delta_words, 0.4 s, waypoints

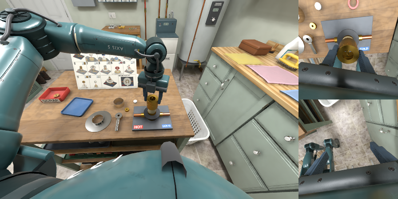R 480 213 123, 0 100 0, 99 0 -17, 110. L 15 322 314, -1 100 0, 96 1 -28, 52. Base. Head 10 46. Camera 468, 0 72 70, 100 0 0

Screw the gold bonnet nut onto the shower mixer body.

R right 0 L down 24 cw 1 close 10 B500500500
